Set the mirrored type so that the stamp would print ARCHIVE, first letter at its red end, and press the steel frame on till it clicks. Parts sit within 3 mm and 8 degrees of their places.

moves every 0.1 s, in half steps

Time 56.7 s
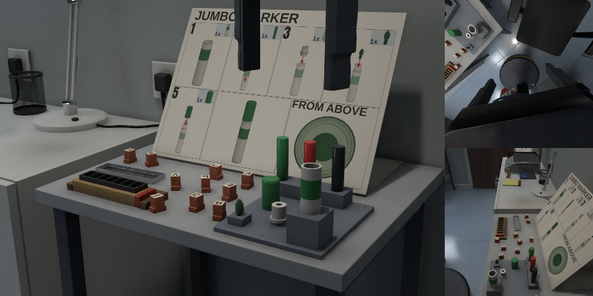C517 R513522379501600500555500416110e434440358

R498500499500500500460
R495500509500502500460
R490502523502506501460
R481508541502512501460
R471518561500518500460
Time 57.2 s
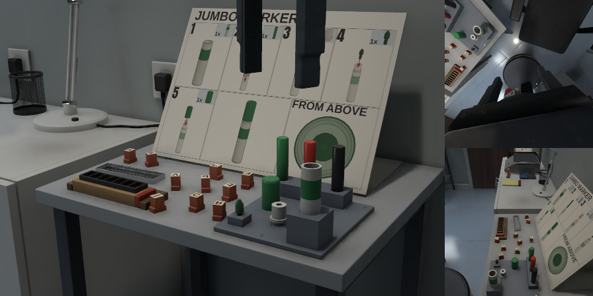C517 R510524386500600501549501413073e434440359

R462526582500522500460
R456530600500526500461
R453534607500528500500
R450536611500528500500
R451536609502528501500
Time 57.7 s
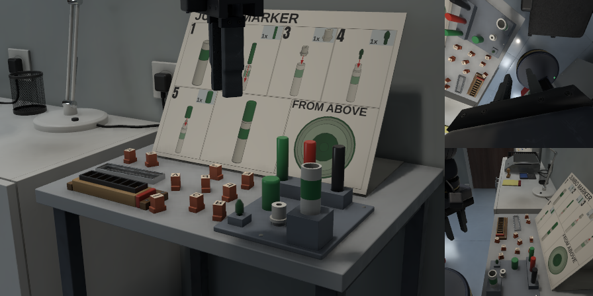C517 R499532410500600500529500404033e435441366

R452536612502528501500
R451534609500526500500
R451536609501528498500
R450536611503528500500
R453536610502528501500
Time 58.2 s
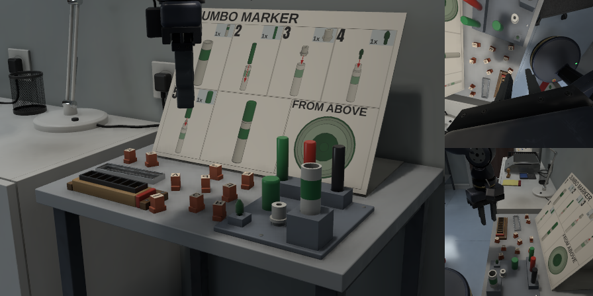C517 R485542441500600500503500400030e438445382

R452538612502528501500
R453538607503528500500
R451538609503528500500
R453536607500528500500
R455538607500528500500
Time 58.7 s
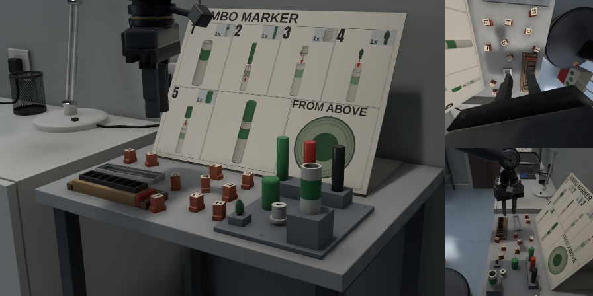C517 R471553473500600499474499403030e439456402

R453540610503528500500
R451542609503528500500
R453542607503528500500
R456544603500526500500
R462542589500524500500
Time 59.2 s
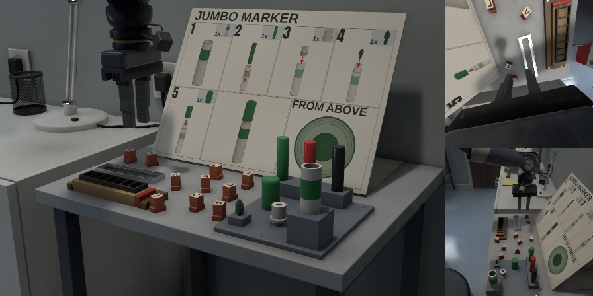C517 R459563500500600499453500412030e436476424

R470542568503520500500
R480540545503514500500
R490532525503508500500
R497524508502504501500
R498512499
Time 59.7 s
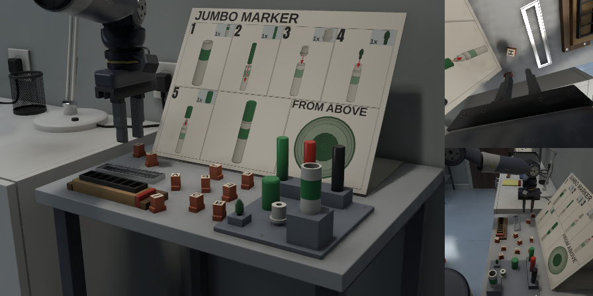C517 R454573512500600500443500418030e435490433

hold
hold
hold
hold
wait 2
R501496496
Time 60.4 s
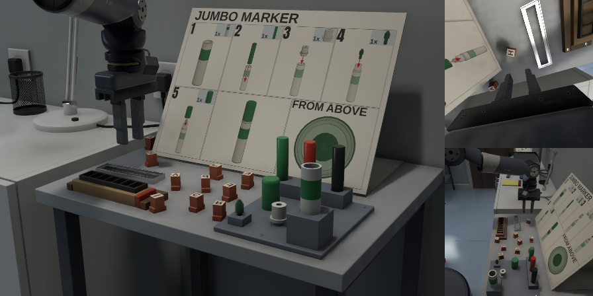C517 R454574512500600500443500418030e435490433

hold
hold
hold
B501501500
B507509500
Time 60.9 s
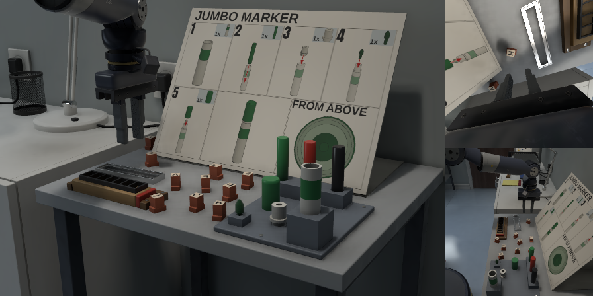C517 R454574512500600500443500418030e435490433

B516521500
B524531500
B528535500
B526533500
B519524500
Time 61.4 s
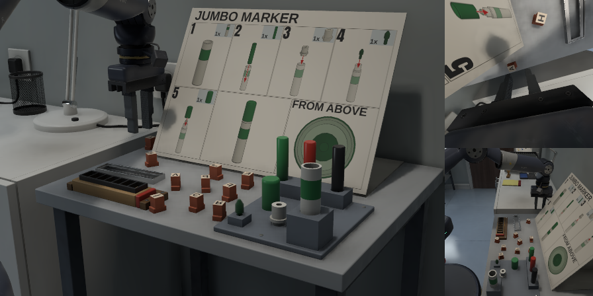C517 R456574533500600500443500418030e437490452

B510513500
hold
hold
hold
hold
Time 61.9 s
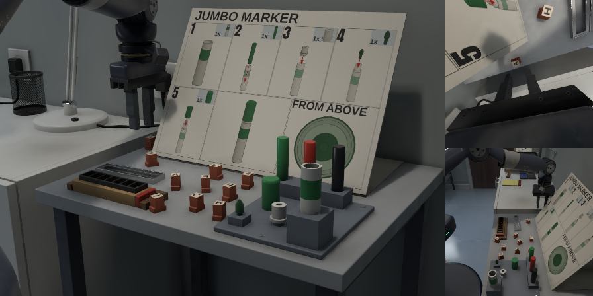C517 R456574535500600500443500418030e437490456

hold
hold
R508502493495498491500
R514508488489494481500
R514510488487494477500
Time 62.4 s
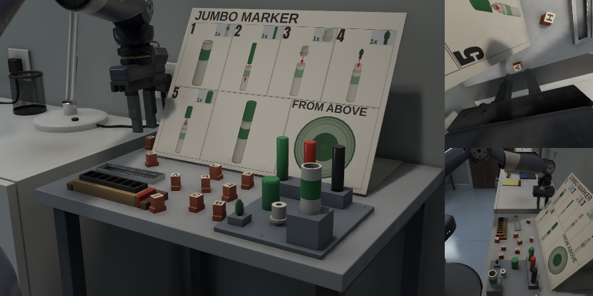C517 R458575533508600495445500417030e436491457

R514510488487494477500
R509518492491496485500
R504522495
R500520497
R500512497
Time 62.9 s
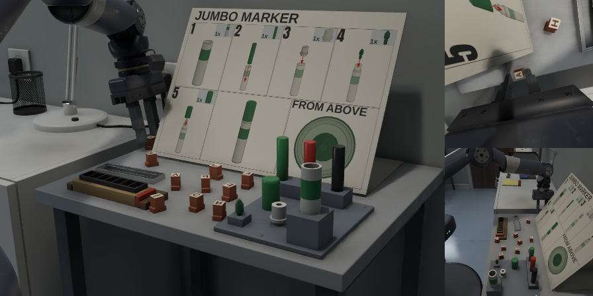C517 R460580532517598490446501416030e434496459

hold
hold
R500498497500500500478
hold
hold
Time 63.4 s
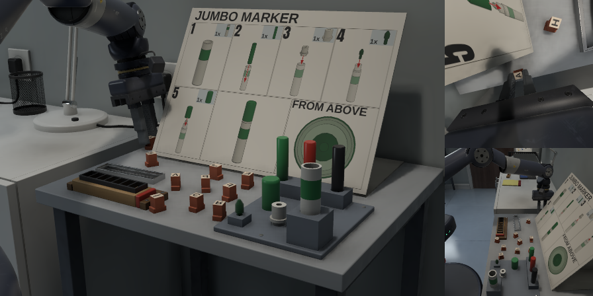C517 R460581532517598490446501416015e434496460

hold
hold
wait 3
R500486500
R500472497
R496456482
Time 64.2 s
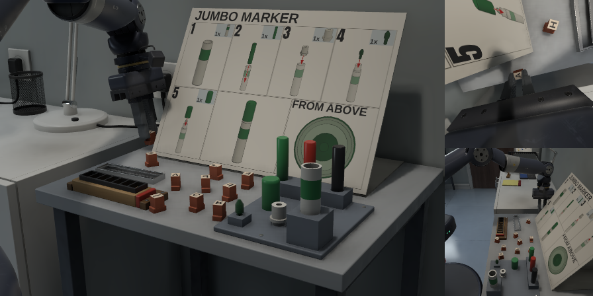C517 R460577532517598490447500416015e434495459

R494448465
R492454435
R491466407
R493476388
R496484378
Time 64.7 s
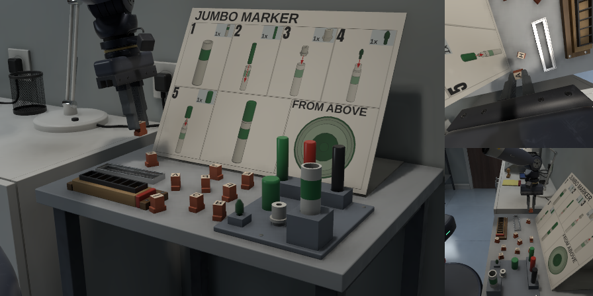C517 R458568510517598491447501415015e432472446

R498490378499502502500
R501492377
R503494381
R506496378498502499500
R508498388
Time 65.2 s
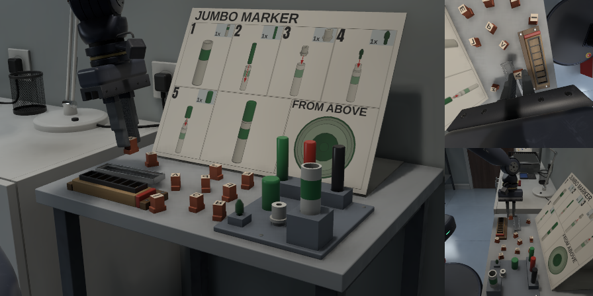C517 R459567481517598490445501416015e431454426

R511500400
R513502421
R514502443
R513506467
R510508487
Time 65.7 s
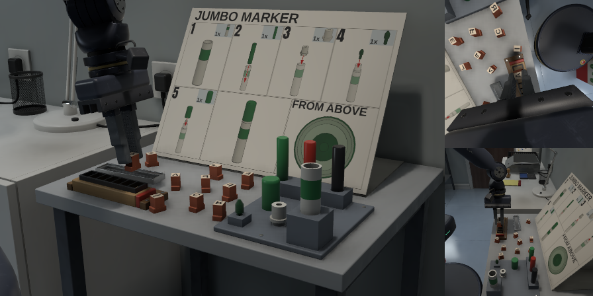C517 R463568463517598490445501416015e432448416

hold
R503500500
hold
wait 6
R500500500
hold
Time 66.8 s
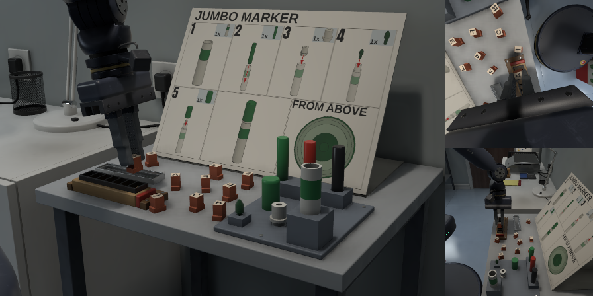C517 R463569463517598490445501416015e433448417

hold
hold
R501512498
R501522498
R501524498
R500518497502502501500
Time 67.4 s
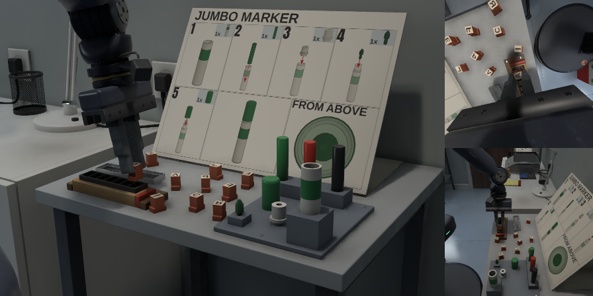C517 R463573463517598490445501416015e434450419

R500514497
R501512498
R501512498
R500512497
hold
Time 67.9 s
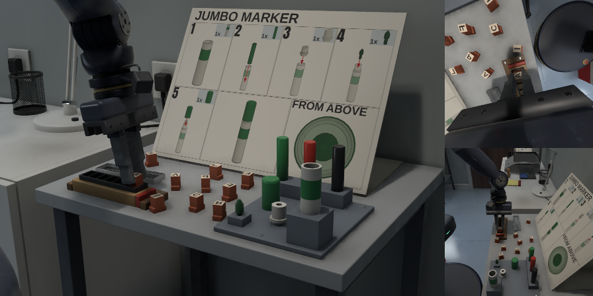C517 R463576463516598490444501417015e435452422

hold
R500502497499500502515
hold
R501502498
hold
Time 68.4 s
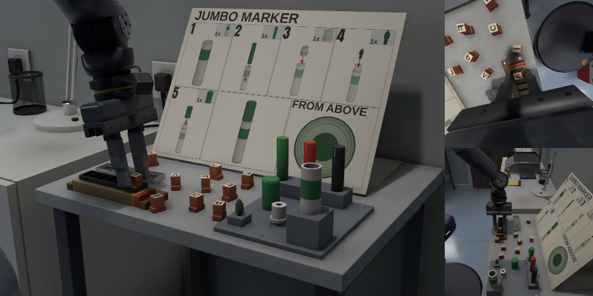C517 R463577463516598489444500417030e435452422

hold
hold
R501484498
R502470497
R517472488502496501500
R538482476505492504500
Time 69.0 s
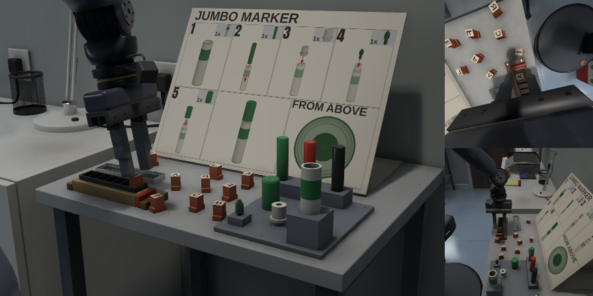C517 R466572462516598491446500416030e435450419

R558490467505488506500
R571496461504484511500
R576500457506482512500
R581502454507480513500
R574502456507482513500
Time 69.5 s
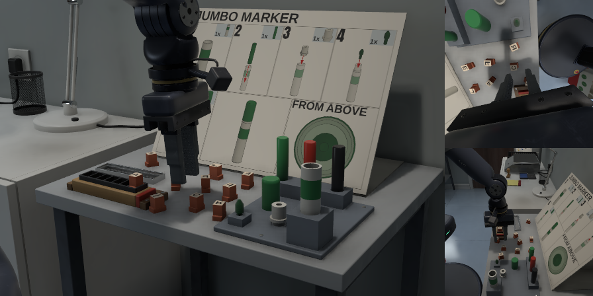C517 R486572451506600498460501408030e445449411

R568506461506482512500
R550512471504486508500
R536516480502492504500
R518514486500496503500
R506512495
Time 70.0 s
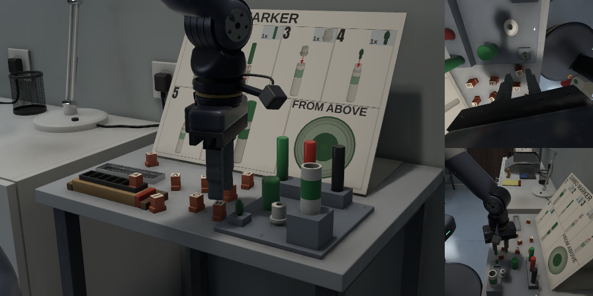C517 R496575445499600501468501405030e455452409

R498506499500498500500
R498502499
hold
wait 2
R498506499
R500514497500502500500
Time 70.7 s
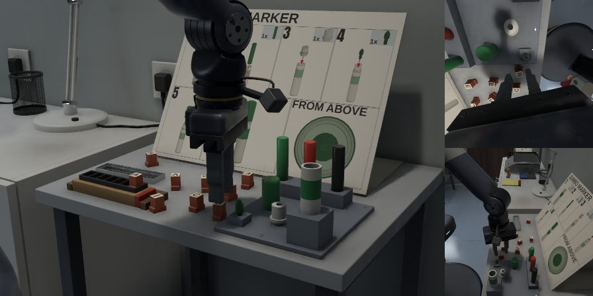C517 R496576445500600501469501405030e456453409

R500520497
R500520497
R500516500
R500512500
hold
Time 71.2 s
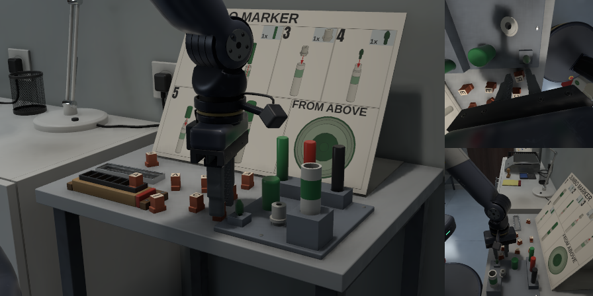C517 R496581445499600501468500405030e458455411

hold
R498498499501500498478
hold
R500500497500500500500
hold
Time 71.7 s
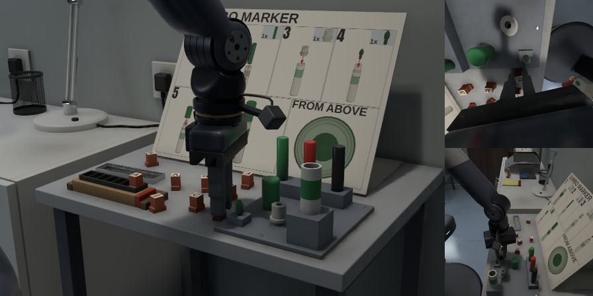C517 R496582445500600501468501405015e458455411

hold
hold
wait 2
R500488500
R500476500500498500500
R498470499500488500500
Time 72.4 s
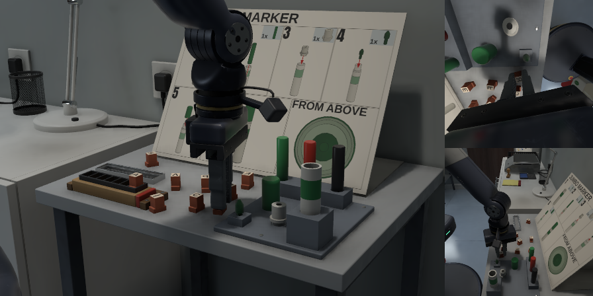C517 R496578445500600501470501405015e457454410

R497470498500476500500
R493466502500458500500
R487462507500440500500
R477466513500428500500
R468474516500422500500
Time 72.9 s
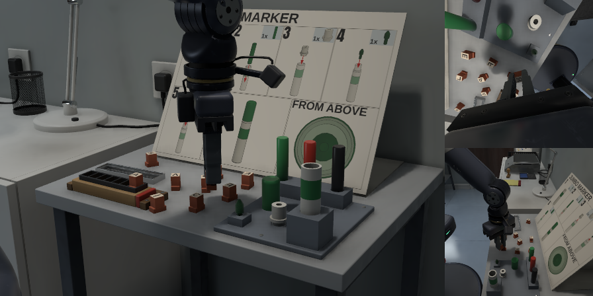C517 R493570447500600500520500402015e451450407

R463480519502418501500
R460484519502418501500
R459488521500418500500
R457490523500418500500
R457492523502418501500
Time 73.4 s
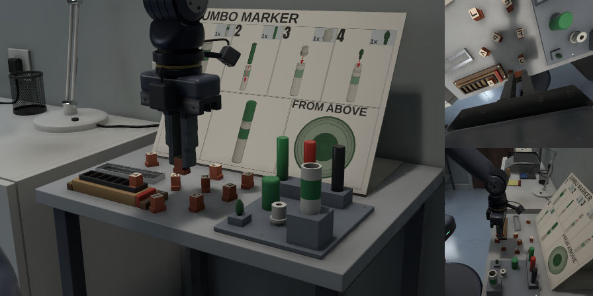C517 R482566453500600500582500443015e444448408

R459492521502418501500
R459494521500418500500
R459494521500420500500
R460496522502420501500
R460496522502420501500
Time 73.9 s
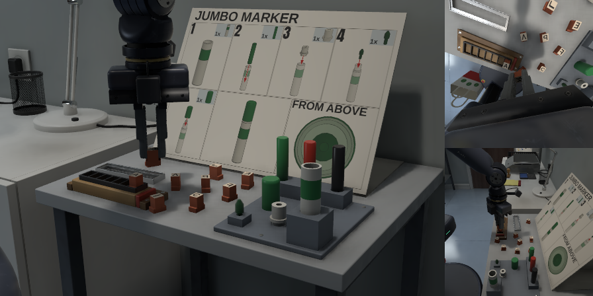C517 R470565460500600501599500516015e439446409

R459498521500418500500
R459500521500418500500
R465504519502426501500
R471510515502436501500
R480516510502450501500
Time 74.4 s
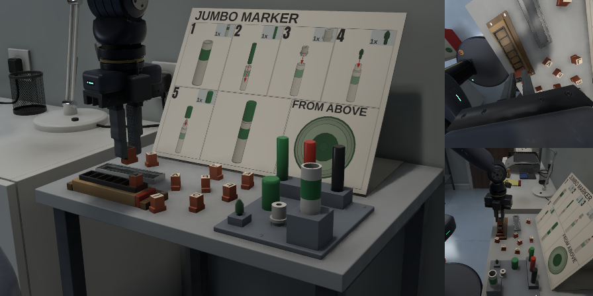C517 R461567465500600500566500575015e435447412

R490518503500466500500
R497512500500480500500
R498506499501490498500
hold
hold
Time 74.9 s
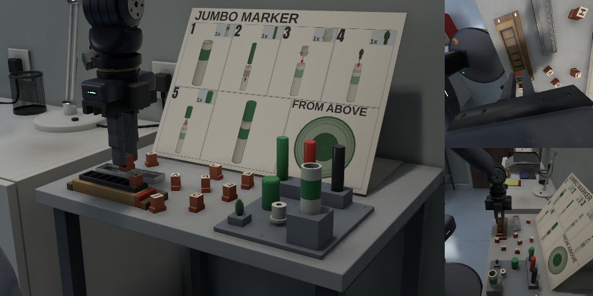C517 R460569465500600501555499583015e435448414

hold
hold
R501500498
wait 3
R500508497
R500518497499500502500
R501522498
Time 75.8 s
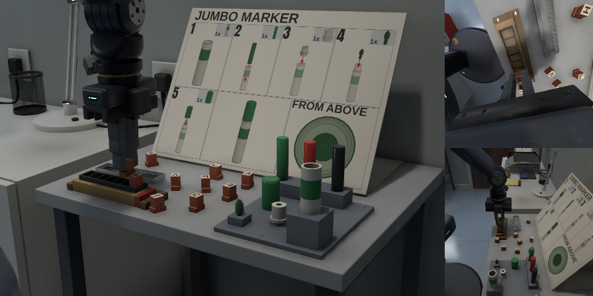C517 R460571465500600500555500583015e436449416

R501520498
R501514498
R500512497
R500512497
R500510497
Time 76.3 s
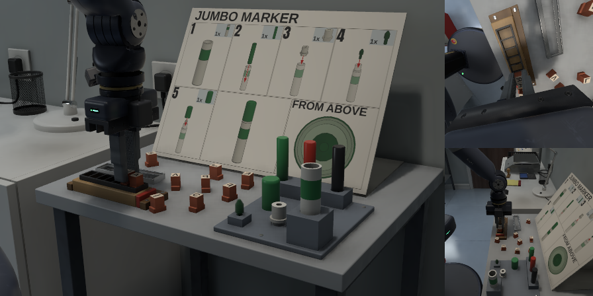C517 R460576465500600500555500583015e438451419

R501506498
hold
hold
R500500497500500500515
hold
R500500500
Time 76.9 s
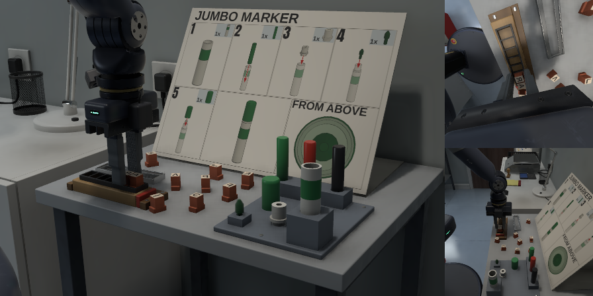C517 R460577465500600500555500583029e438451419

hold
hold
hold
R500484497
R504472495
R523472487
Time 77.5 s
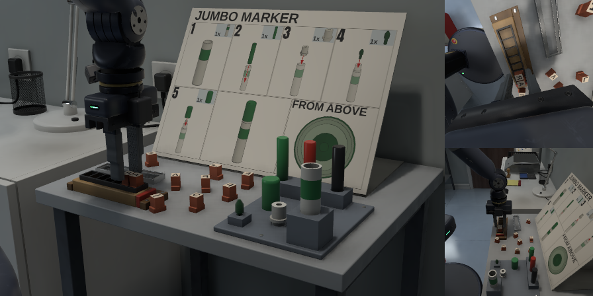C517 R460575465500600500555500583030e437450417

R544480479
R566488470502502501500
R579496463
R583502461500504500500
R576504463
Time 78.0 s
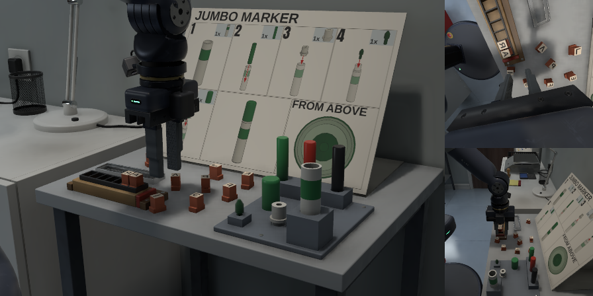C517 R478571457499600501557500582030e445450412

R560510471
R541516479
R521516489500502497500
R508514496
R501506498500500500500
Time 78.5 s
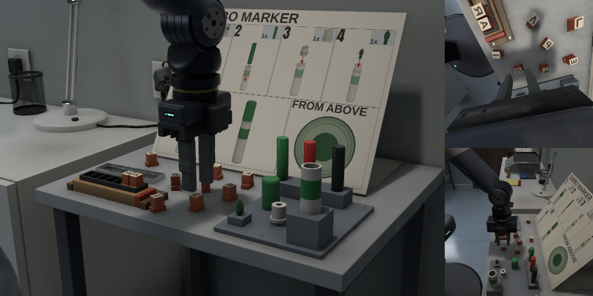C517 R488575453500600500558500582030e451452413

R498502499
hold
hold
hold
R500506497
R500516497
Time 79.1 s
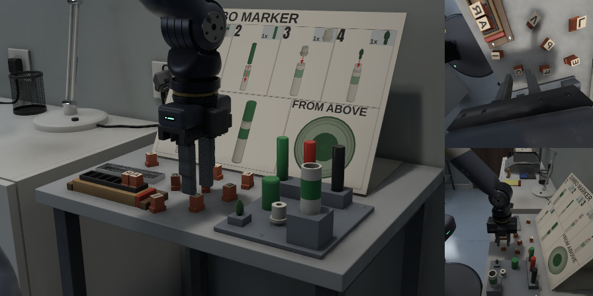C517 R488577453499600500558500582030e451453413

R498522499
R498520499
R500516500
R501512498
R500506497
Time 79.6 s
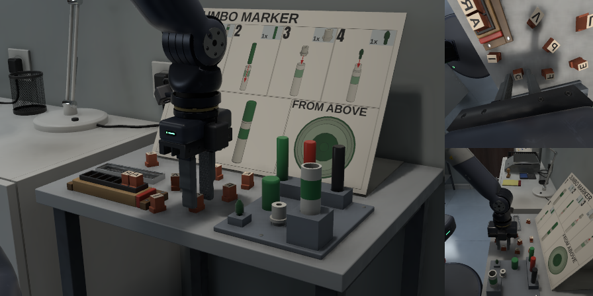C517 R488581453499600500558500582030e454455416

hold
hold
R500498500501500498478
hold
hold
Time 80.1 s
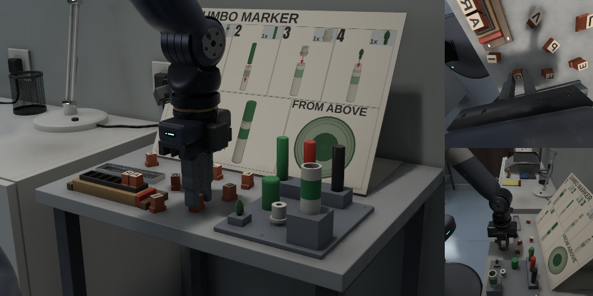C517 R488581453500600501558499582016e454455415

hold
hold
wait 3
R500488497
R500476497500502500500
R500472497500512500500
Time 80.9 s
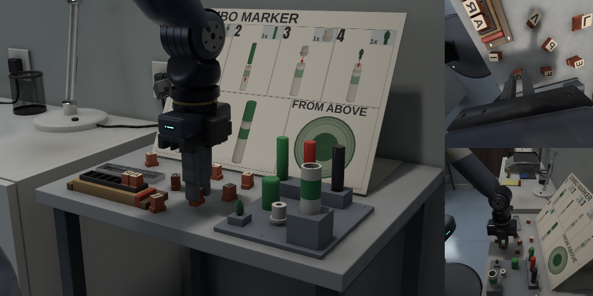C517 R488579453500600501558499581015e453454414

R498474499500524500500
R500472500500542500500
R497468500499558502500
R493466502499570502500
R489466504500576500500
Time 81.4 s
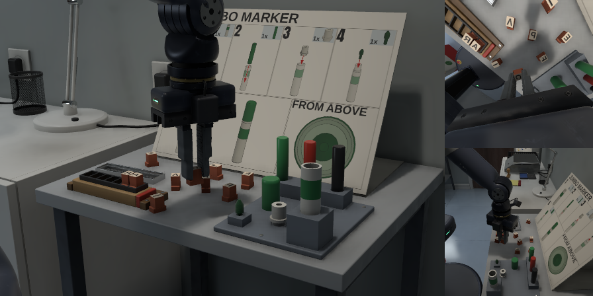C517 R487570453500600501591500542015e449451411

R481470508500578500500
R474478510500578500500
R470484512500580500500
R466490514499580502500
R466494514499578502500
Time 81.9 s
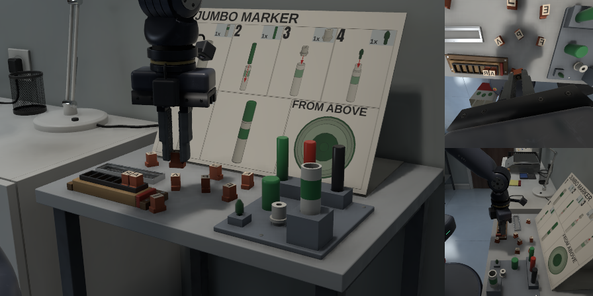C517 R480566457500600501597501477015e443448409

R466496514500580500500
R465498513500580500500
R466500514500580500500
R466502514500578500500
R466502514500580500500
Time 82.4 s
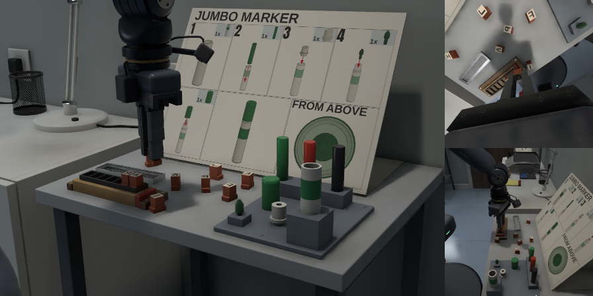C517 R470566461500600500550500413015e439447411

R466502514500580500500
R466504514500582500500
R466504514500580500500
R466504514500578500500
R470504512500572500500
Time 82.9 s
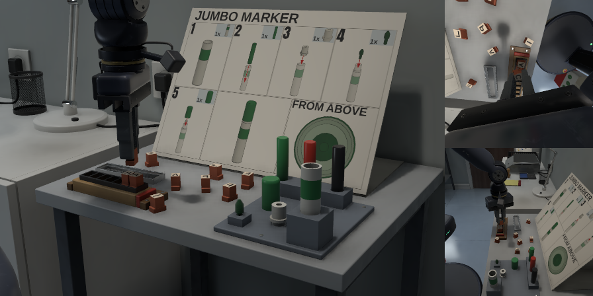C517 R462567465500600500485500401015e435447413

R474506510500566500500
R478506509502550501500
R484506505502534501500
R492506501500520500500
R498504499500510500500
